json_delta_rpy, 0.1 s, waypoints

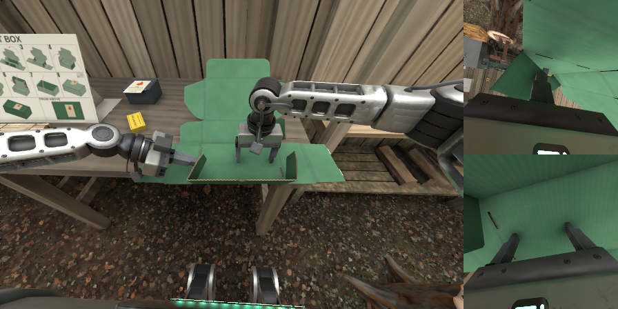R 433 -55 835, 1 0 -100, -4 100 0, 92. L 385 116 868, 15 -85 -50, 99 17 0, 0. Base. Head 3 48. Camera 117 3 1206, 66 3 -75, 4 -100 0

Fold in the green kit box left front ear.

{"right": {"position": {"x": -1.2, "y": 0.7, "z": -8.9}, "rotation": {"roll": 0.1, "pitch": 0.5, "yaw": -0.1}, "grip": 0.86}, "left": {"position": {"x": 16.6, "y": 45.7, "z": 9.2}, "rotation": {"roll": 0.0, "pitch": 0.1, "yaw": 5.3}}, "base": {"forward": 0.0, "left": -0.4, "turn_left": 0.0}, "head": {"pan": -0.1, "tilt": -0.2}}
